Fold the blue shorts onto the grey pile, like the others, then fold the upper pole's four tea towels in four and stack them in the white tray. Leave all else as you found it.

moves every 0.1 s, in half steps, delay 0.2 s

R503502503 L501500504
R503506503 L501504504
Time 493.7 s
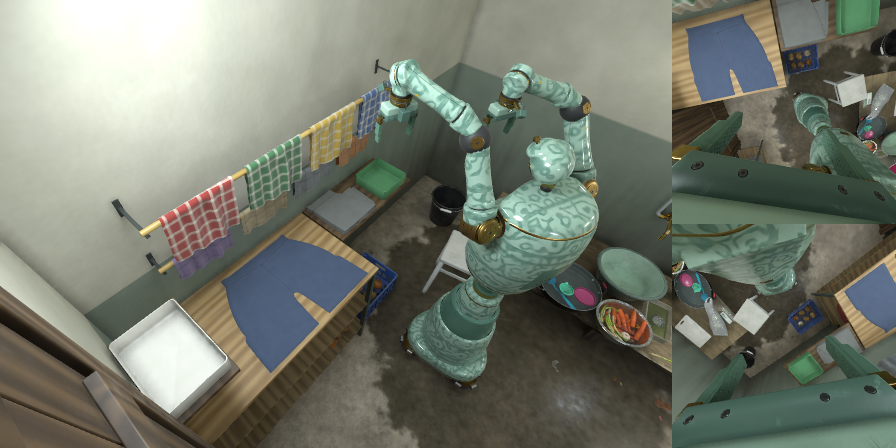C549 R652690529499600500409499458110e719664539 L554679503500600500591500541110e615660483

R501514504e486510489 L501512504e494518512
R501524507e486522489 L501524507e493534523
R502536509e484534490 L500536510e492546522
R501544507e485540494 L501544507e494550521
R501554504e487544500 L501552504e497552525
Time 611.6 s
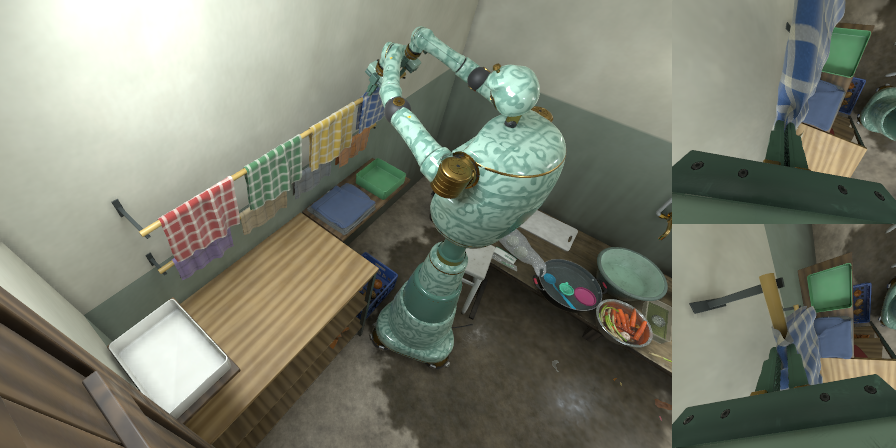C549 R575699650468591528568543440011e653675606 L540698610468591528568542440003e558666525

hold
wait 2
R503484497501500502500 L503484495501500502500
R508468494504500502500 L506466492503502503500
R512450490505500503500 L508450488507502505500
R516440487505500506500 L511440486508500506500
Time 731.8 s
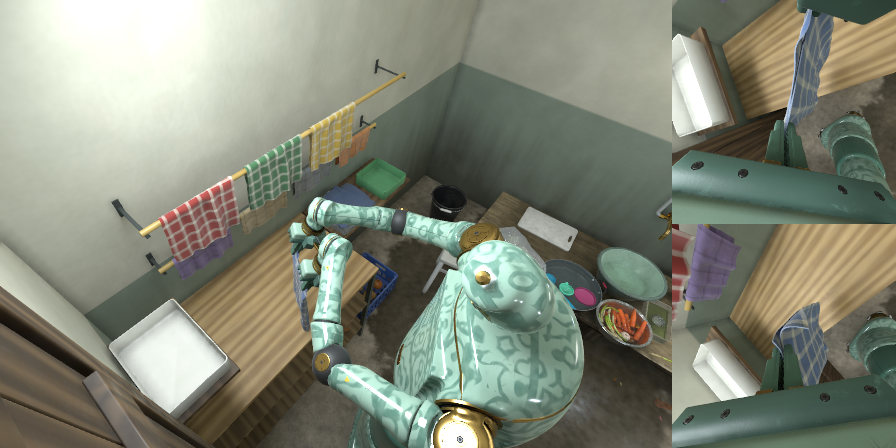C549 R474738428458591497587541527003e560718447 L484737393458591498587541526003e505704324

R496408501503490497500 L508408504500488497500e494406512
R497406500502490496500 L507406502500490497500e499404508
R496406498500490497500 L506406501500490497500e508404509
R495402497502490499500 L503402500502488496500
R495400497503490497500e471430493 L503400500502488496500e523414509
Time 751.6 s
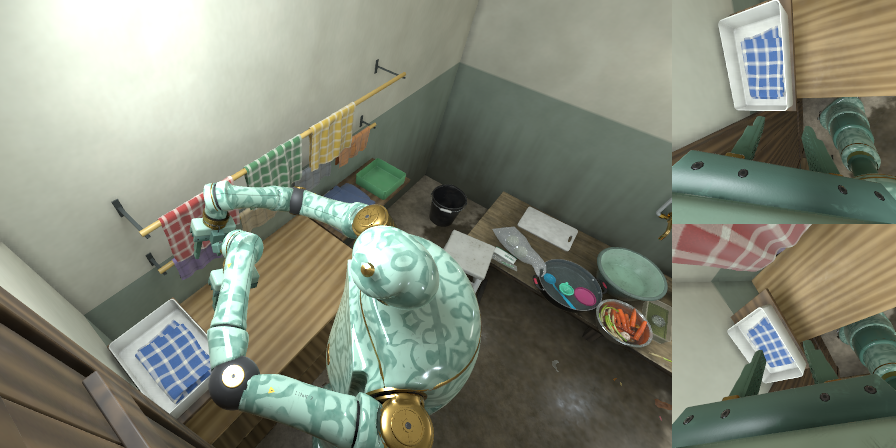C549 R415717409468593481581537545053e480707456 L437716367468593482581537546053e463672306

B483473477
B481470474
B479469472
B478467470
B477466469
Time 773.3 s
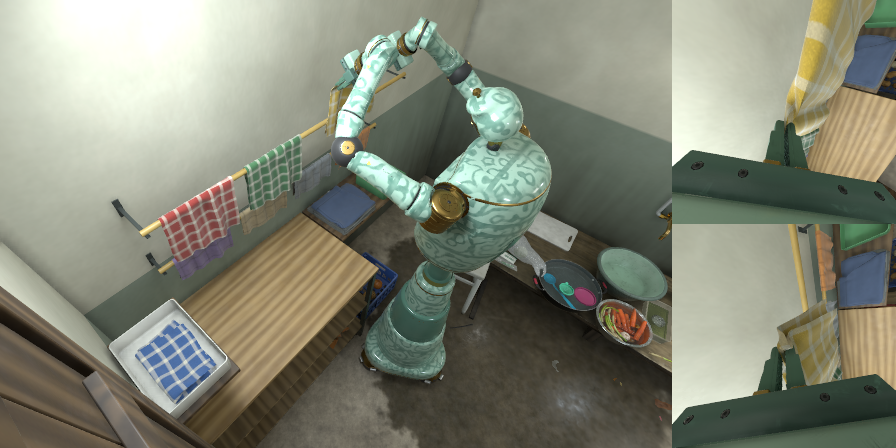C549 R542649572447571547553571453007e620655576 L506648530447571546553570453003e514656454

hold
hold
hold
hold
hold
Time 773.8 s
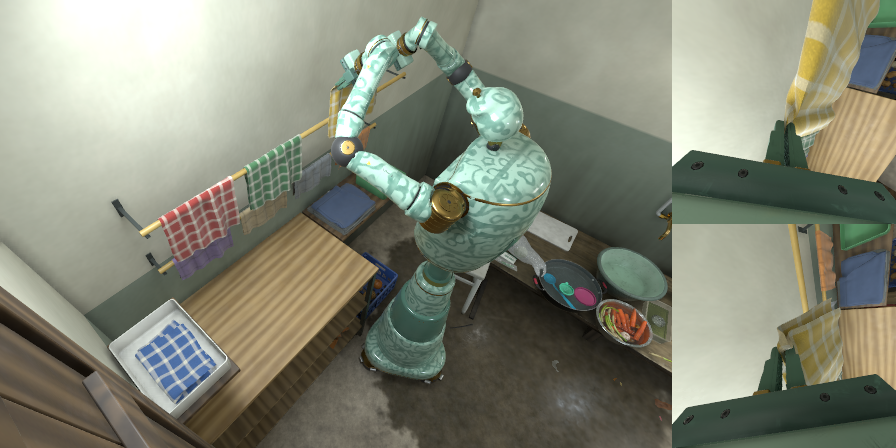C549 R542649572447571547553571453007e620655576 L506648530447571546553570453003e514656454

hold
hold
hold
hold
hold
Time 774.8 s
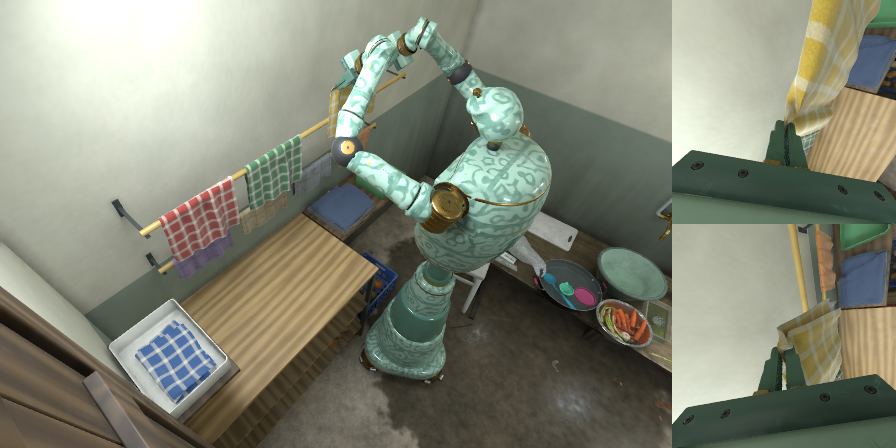C549 R542649572447571547553571453007e620655576 L506648530447571546553570453003e514656454

hold
hold
hold
hold
B500504503
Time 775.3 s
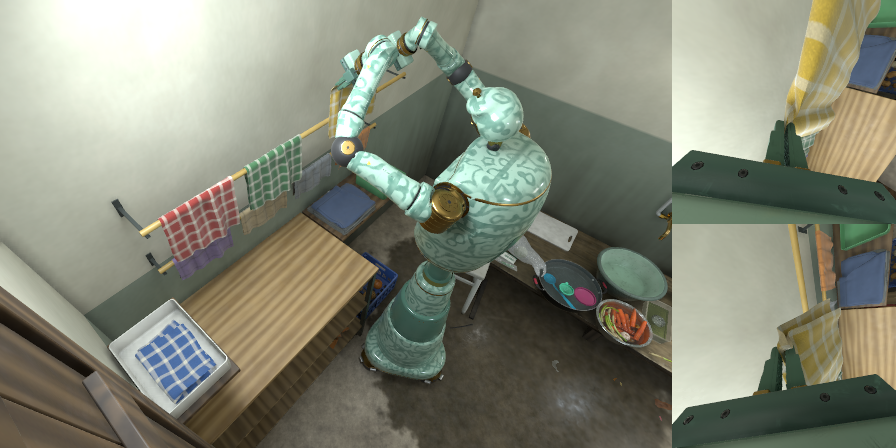C549 R542649572447571547553571453007e620655576 L506648530447571546553570453003e514656454

B499512509
B498521516
B497529522
B496536527
B495541531
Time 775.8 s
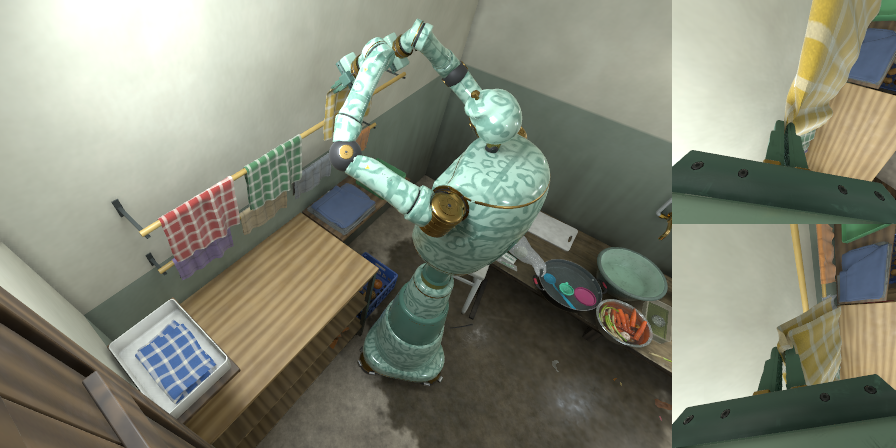C549 R533649563445571544555571455007e610655569 L499648519444571543555570455003e510656443

B495544533
B495546534
B495545534
B495541531
B496537528
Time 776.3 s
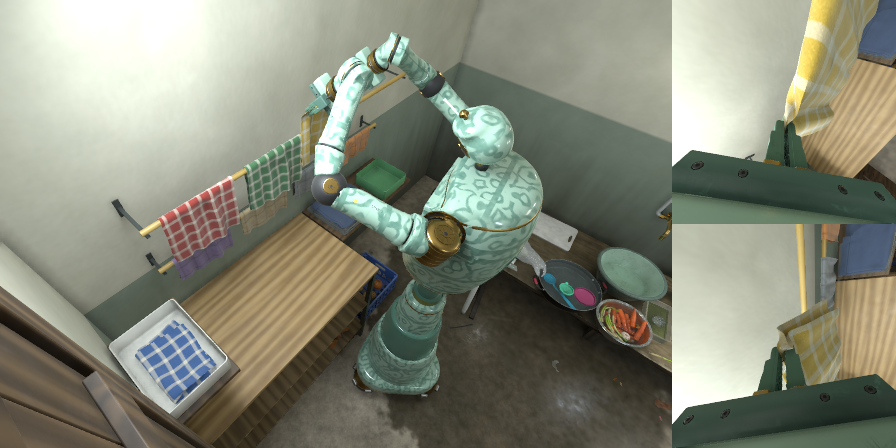C549 R509649530440571537560571463007e585655546 L480648482440571536560570463003e500656409

B497531523
B498522517
B499513510
B500507505
B504510510
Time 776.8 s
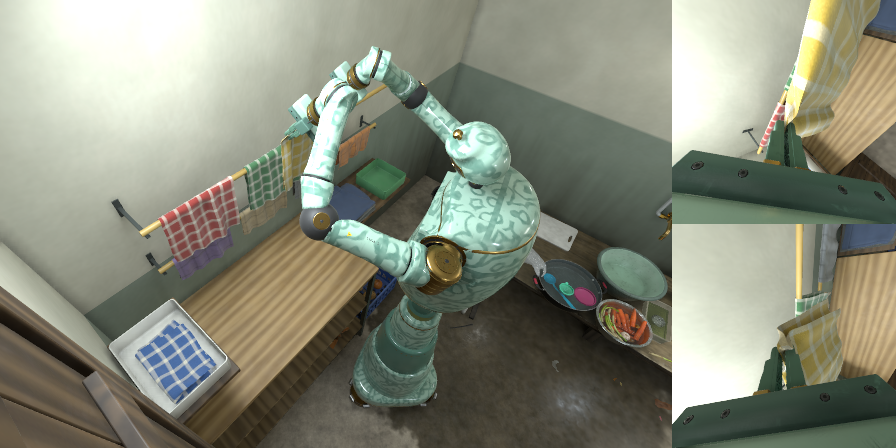C549 R496649508437571533563571468007e571655531 L471648458437571532563570468003e497656388

B509521522
B513532534
B517542544
B519549552
B520554556
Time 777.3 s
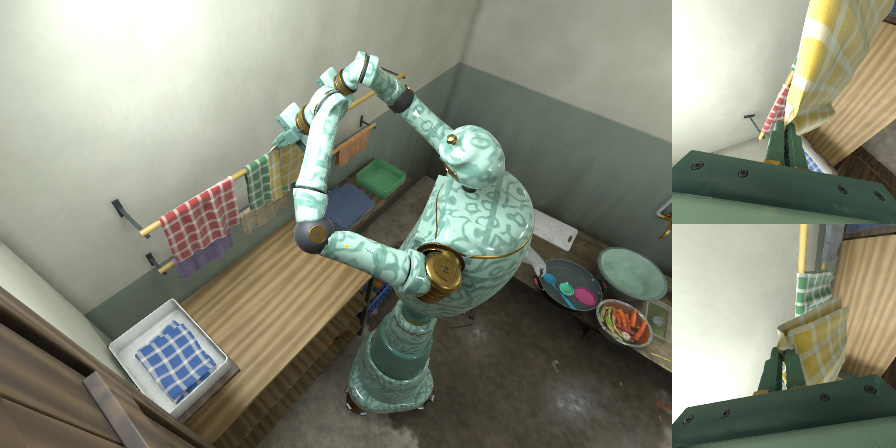C549 R479649490434571526565571473007e550655518 L458648438434571525566570474003e490656368

B520553555
B519549551
B517543545
B514534535
B509522523
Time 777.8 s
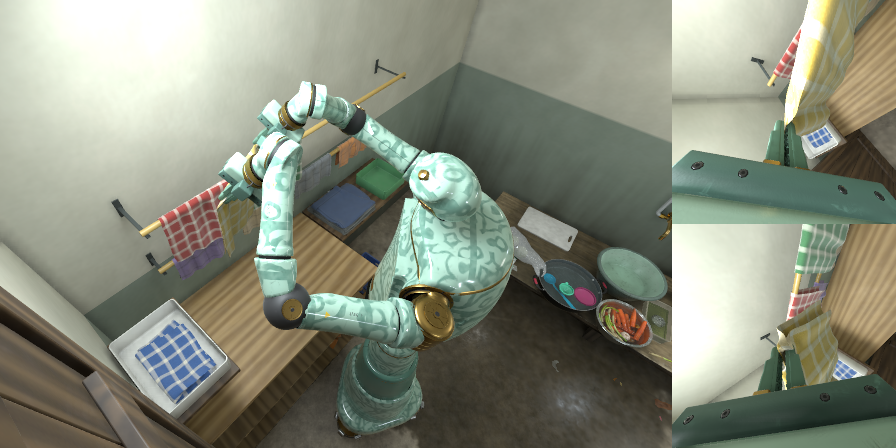C549 R447649443431571513569571487007e513655486 L437648388431571512570570487003e483656327

B504510510
hold
hold
hold
hold
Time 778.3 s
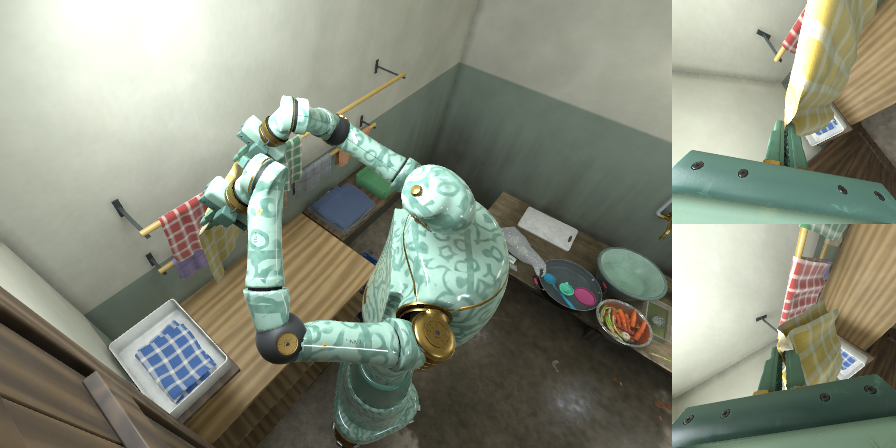C549 R443649434430571510570571489007e505655478 L435648379430571509570571490003e482656318

hold
hold
hold
hold
hold
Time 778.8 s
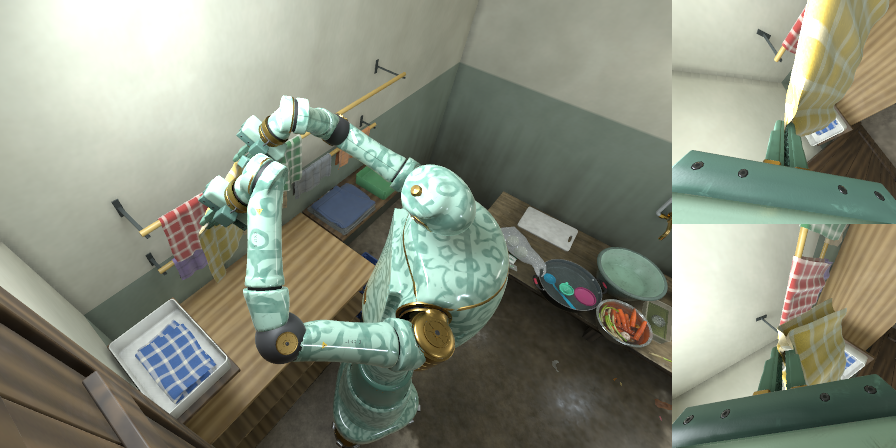C549 R442649433430571510570571490007e505655478 L435648377430571509570570490003e482656318

hold
R499504496 L499504496
R500512497e509498508 L500512497e507496489
R501522502e516500510 L503522500e512500483
R504530502e515512509 L504530502e511510486
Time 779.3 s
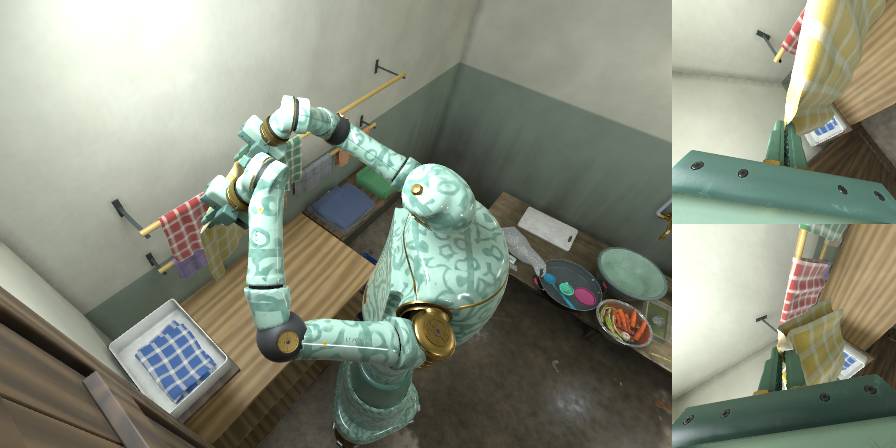C549 R442651433430571510570571490007e506655479 L434649378430571509570570490003e483656317

R504538502e512522508 L503538500e508520488
R500548500e510530510 L499546498e507528487
R499552498e508534509 L497552497e506534488
R500548500e505534506 L499546498e504534492
R501540502e505532503 L503540500e503532495
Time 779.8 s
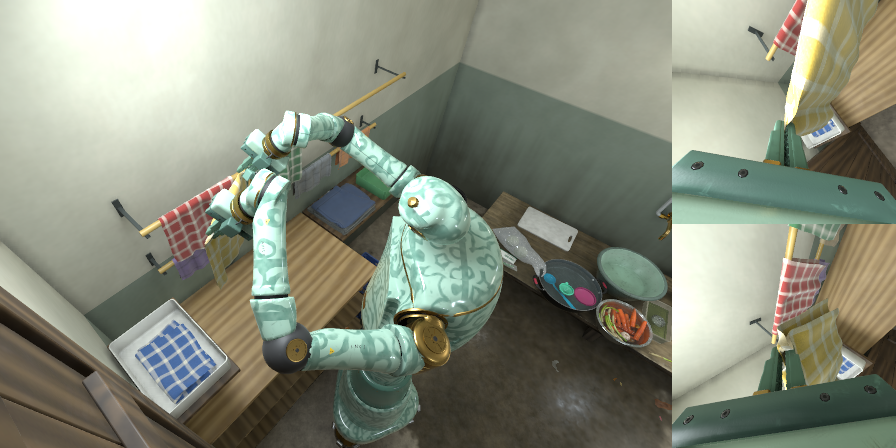C549 R442662433430570510570571490007e509661482 L434661378430571509570570490003e485662314

R503538500e504532502 L504540502e505532496
R503542500e504536502 L503542500e502536496
R500544500e503536503 L502542499e502536496
R500542500e503536503 L499544498e502536496
R500542500e503536503 L499544498e502536496
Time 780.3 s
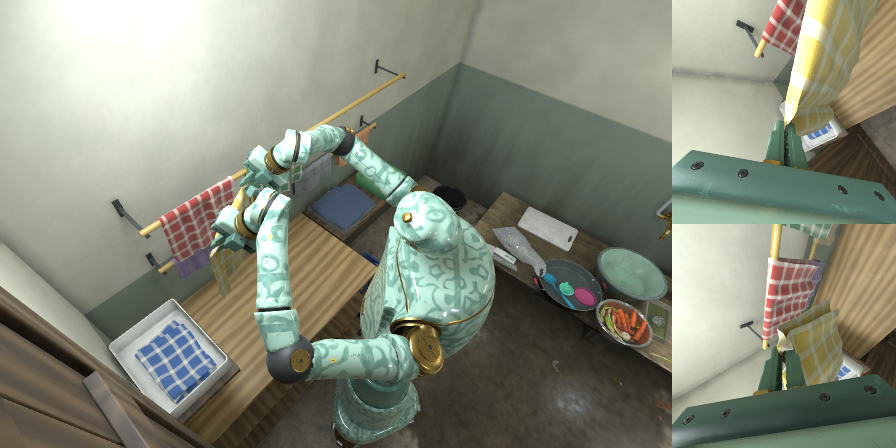C549 R442674433430571510570571490007e510671483 L435673378430571509570570490003e486671313

R503544500e501538502 L502544499e500538497
R503542500e501538502 L503542500e500536497
R501542502e501536502 L501542502e500536497
R500544500e501536502 L500542500e500536497
R500542500e501536502 L500540500e500536497
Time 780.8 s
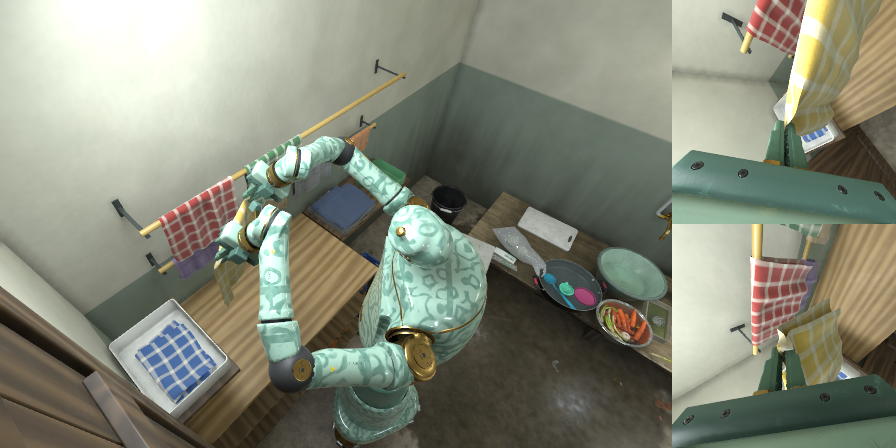C549 R442686433430570510570571490007e511681484 L434685378430571509570570490003e486681312

R502542499e500536503 L502542499e500536497
R503542500e500536503 L502540499e499534496
R503540500e500534503 L502540499e500534497
R501540502e501534502 L502542499e500534497
R500540500e501534502 L503542500e500534497
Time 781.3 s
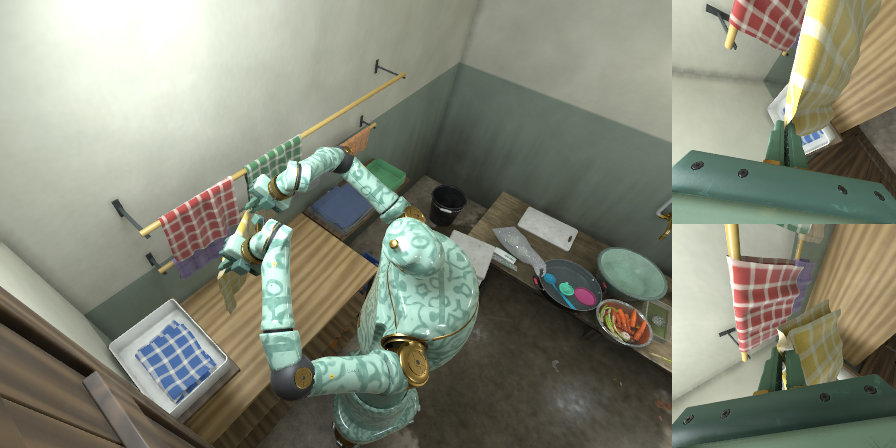C549 R442698433430570510570571490007e511691485 L434696378430571509570570490003e486691311

R502536499e501532502 L502536499e502532499
R503528500e502526499 L502526499e503526500
R503518500e503514500 L503516500e503516500
R503506500 Le504502499
hold
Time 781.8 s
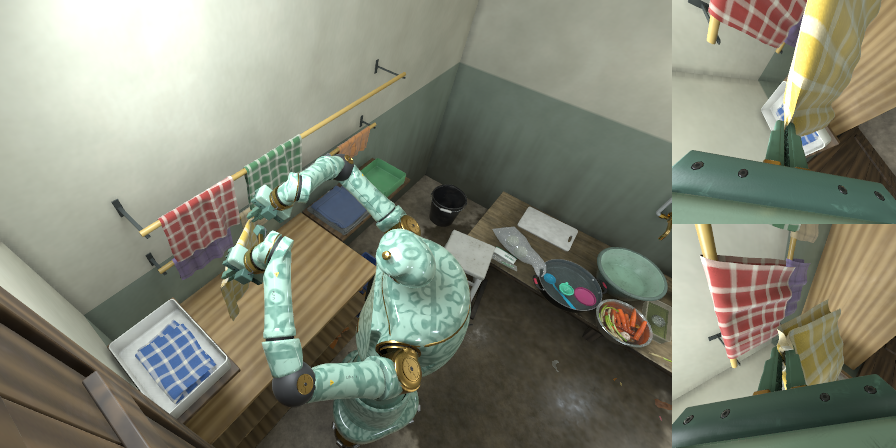C549 R442706433430571510570571490007e511698485 L434705378430571510570570490003e487698310

R503500500
hold
hold
L502500499
hold
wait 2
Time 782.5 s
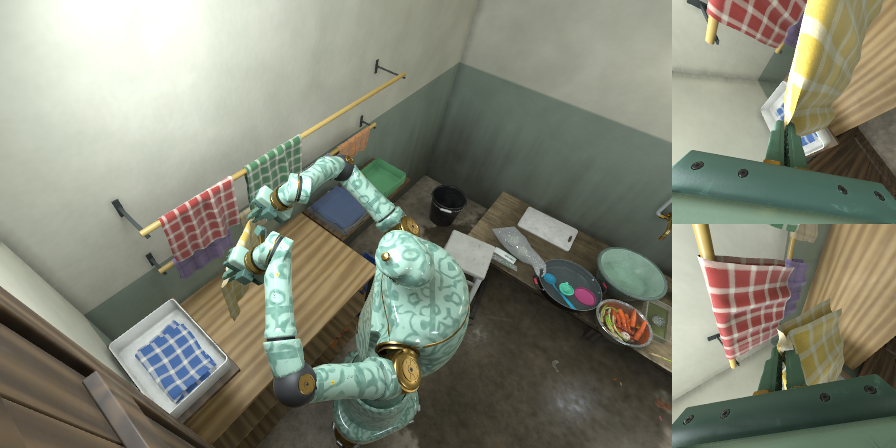C549 R442706433430570510570571490007e512698485 L435705378430571510570570490003e487698310

hold
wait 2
R502502499 L503502500500498500500
R497518503500496497500 L508520501500494497500
R491538505501488494500 L515540503502488496500
R484560505502482493500 L521560506501482494500
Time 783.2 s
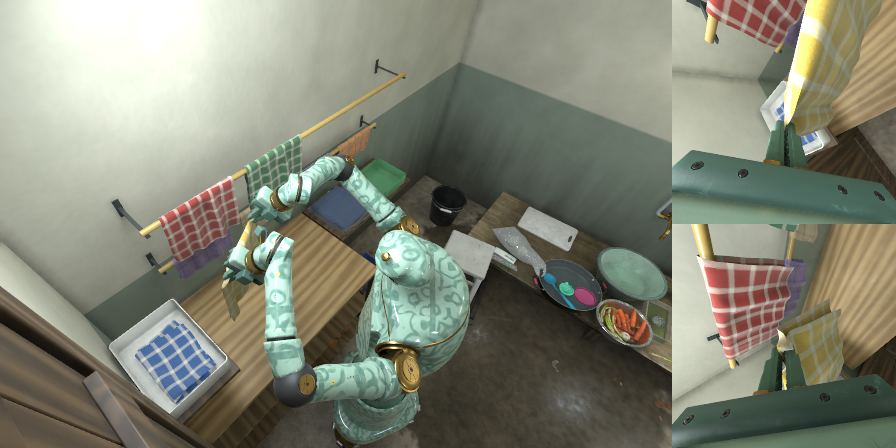C549 R442708433430571509570570491007e511699486 L436707378431572508571570491003e487698310

R479574506501478492500 L526574507501478492500
R477580503501476492500 L529580504501476492500
R477580501501476492500 L528580503502476490500
R477578498502476490500 L526578500501476489500
R478580495502476490500 L524580498501476489500
